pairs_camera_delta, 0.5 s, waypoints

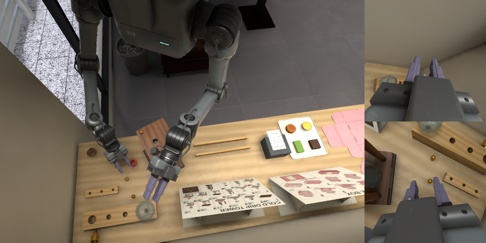R -288 227 1030, 27 82 50, -71 52 -47, 38. L -100 245 677, -42 90 -12, -75 -42 -51, 26. Base. Camera 1164, 0 -43 -90

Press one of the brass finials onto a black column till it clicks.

R: position x=-14 y=+66 z=+53 rotation rx=+11.7 ry=+7.1 rz=+2.4 | L: position x=+0 y=+0 z=+0
